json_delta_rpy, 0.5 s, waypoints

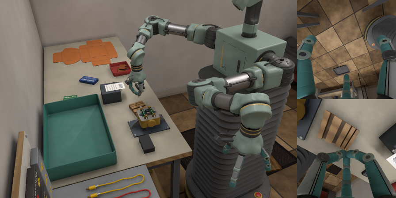R 472 -307 88, 1 0 -100, 2 -100 0, 0, tips 0 -9 145, 5 4 144, -6 4 144. L 426 458 218, 0 0 -100, 0 -100 0, 142, tips 0 82 147, 71 -41 147, -71 -41 147. Base. Camera 942 894 903, -34 -76 -55, -90 43 -4

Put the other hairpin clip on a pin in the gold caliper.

{"right": {"position": {"x": 5.4, "y": 94.3, "z": 62.0}, "rotation": {"roll": 1.4, "pitch": -0.5, "yaw": -2.7}, "thumb": {"thumb_x": 0.0, "thumb_y": 11.6, "thumb_z": -6.1}, "index": {"index_x": -11.7, "index_y": -8.0, "index_z": -8.0}, "middle": {"middle_x": 12.9, "middle_y": -8.9, "middle_z": -8.9}}, "left": {"position": {"x": -0.4, "y": 0.4, "z": 0.1}}}
